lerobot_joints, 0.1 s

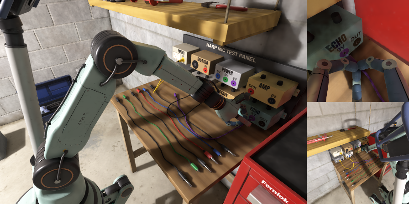R joints 8 19 97 -83 22 -127, 661 -191 33, 61 -49 -62, -79 -37 -48, 2, tips 0 -9 129, 8 2 133, -9 2 133. Torso joints 8. Base. Camera 96 -428 535, 40 70 -60, 84 -53 -6
{"j1.pos": 8.1, "j2.pos": 19.3, "j3.pos": 97.3, "j4.pos": -83.0, "j5.pos": 22.5, "j6.pos": -127.4, "grip.pos": 1, "thumb_x.pos": 0.0, "thumb_y.pos": -8.5, "thumb_z.pos": 129.5, "index_x.pos": 8.4, "index_y.pos": 2.2, "index_z.pos": 133.2, "middle_x.pos": -9.4, "middle_y.pos": 2.4, "middle_z.pos": 133.0, "t1.pos": 7.8, "forward.pos": 0.0, "left.pos": 0.0, "turn_left.pos": 0.0}

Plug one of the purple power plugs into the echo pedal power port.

{"j1.pos": 7.9, "j2.pos": 20.3, "j3.pos": 95.5, "j4.pos": -81.2, "j5.pos": 23.0, "j6.pos": -129.0, "grip.pos": 0, "thumb_x.pos": 0.0, "thumb_y.pos": -7.0, "thumb_z.pos": 128.4, "index_x.pos": -2.4, "index_y.pos": -1.8, "index_z.pos": 125.7, "middle_x.pos": 1.0, "middle_y.pos": -0.5, "middle_z.pos": 125.6, "t1.pos": 7.8, "forward.pos": 0.0, "left.pos": 0.0, "turn_left.pos": 0.0}
